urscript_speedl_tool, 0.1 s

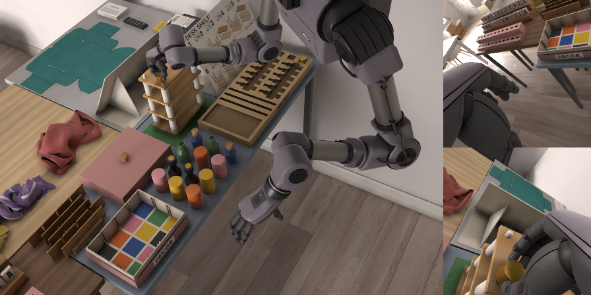R -318 1066 1308, 1 100 0, -68 1 74, 23, tips 15 27 124, 22 66 125, 5 65 125, -12 43 56, -28 40 51. L -7 1055 671, 8 100 -4, 97 -7 23, 96, tips 15 12 123, 26 -105 124, 5 -106 125, -16 -106 122, -40 -102 103. Base. Camera 1377, -7 75 66, 100 9 0

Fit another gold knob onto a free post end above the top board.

speedl(in_tool([-0.012, 0.001, 0.001, 0.00, 0.04, -0.05]), a=5) # right
rq_move(233) # right
set_thumb([0.000, 0.000, 0.000]) # right
set_index([0.000, 0.000, 0.000]) # right
set_middle([0.000, 0.000, 0.000]) # right
set_ring([0.000, 0.000, 0.000]) # right
set_little([0.000, 0.000, 0.000]) # right
speedl(in_tool([0.000, 0.000, 0.000, 0.00, 0.00, 0.00]), a=5) # left
rq_move(0) # left
set_thumb([0.000, 0.000, 0.000]) # left
set_index([0.000, 0.000, 0.000]) # left
set_middle([0.000, 0.000, 0.000]) # left
set_ring([0.000, 0.000, 0.000]) # left
set_little([0.000, 0.000, 0.000]) # left
set_base([0.000, 0.000, 0.00])
